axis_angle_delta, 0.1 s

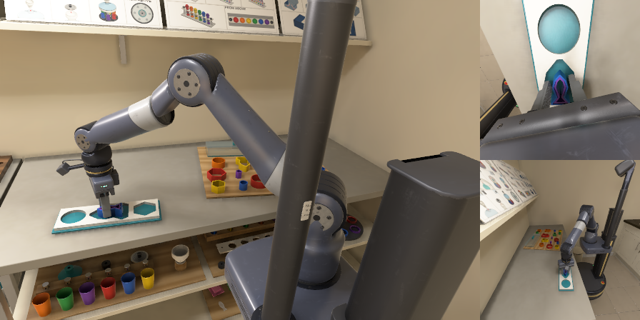R 431 441 33, 1 0 -100, 98 17 1, 36. Base. Camera -360 388 558, 82 -37 -44, -38 -92 7

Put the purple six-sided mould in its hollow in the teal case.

position: 0.0 0.0 1.1
base: 0.0 0.0 0.0
